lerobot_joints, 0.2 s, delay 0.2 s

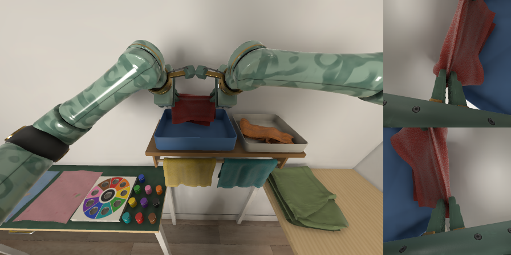R joints 118 33 -96 106 86 -78 10, 570 -79 1314, 77 19 -60, 61 -1 79, 9. L joints 87 22 -57 102 81 -111 5, 576 58 1312, 76 -21 -61, -63 1 -78, 6. Torso joints 429. Base. Head 0 34. Camera 127 0 1484, 83 0 -57, 0 -100 0
{"right_j1.pos": 117.9, "right_j2.pos": 32.6, "right_j3.pos": -96.2, "right_j4.pos": 106.0, "right_j5.pos": 85.7, "right_j6.pos": -78.1, "right_j7.pos": 9.7, "right_grip.pos": 8, "left_j1.pos": 86.9, "left_j2.pos": 22.1, "left_j3.pos": -57.0, "left_j4.pos": 102.5, "left_j5.pos": 81.3, "left_j6.pos": -110.7, "left_j7.pos": 4.8, "left_grip.pos": 6, "t1.pos": 428.8, "forward.pos": 0.0, "left.pos": 0.0, "turn_left.pos": 0.0, "pan.pos": 0.0, "tilt.pos": 34.4}

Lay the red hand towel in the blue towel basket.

{"right_j1.pos": 117.5, "right_j2.pos": 32.7, "right_j3.pos": -96.4, "right_j4.pos": 107.0, "right_j5.pos": 81.6, "right_j6.pos": -78.1, "right_j7.pos": 11.5, "right_grip.pos": 5, "left_j1.pos": 85.9, "left_j2.pos": 22.4, "left_j3.pos": -57.1, "left_j4.pos": 103.7, "left_j5.pos": 77.3, "left_j6.pos": -109.0, "left_j7.pos": 4.0, "left_grip.pos": 4, "t1.pos": 428.8, "forward.pos": 0.0, "left.pos": 0.0, "turn_left.pos": 0.0, "pan.pos": 0.0, "tilt.pos": 34.4}
